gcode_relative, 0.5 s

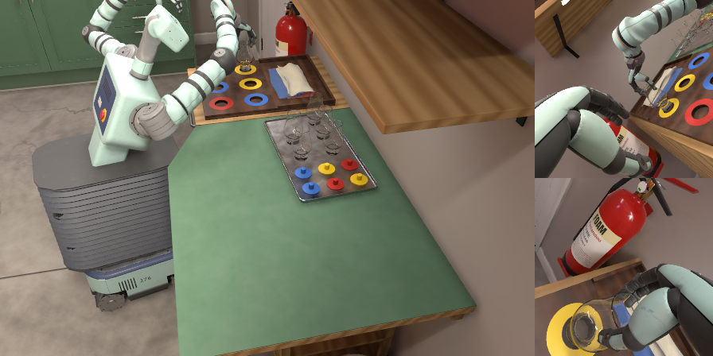R 626 174 127, 0 0 -100, 99 17 0, 41, tips 13 12 104, 18 65 105, 3 66 105. L 396 388 221, 34 -25 -91, -73 53 -42, 52, tips 13 -7 105, 18 -71 106, 4 -72 106. Base. Camera 3 -1502 943, 30 70 -65, 92 -40 0

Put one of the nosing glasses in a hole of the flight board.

T1 G91 G1 X0.3 Y-0.3 Z-15.5 A0.0 B0.0 C0.0 S26.2
T2 G91 G1 X0.0 Y0.0 Z0.0 A0.0 B0.0 C0.0 S51.9
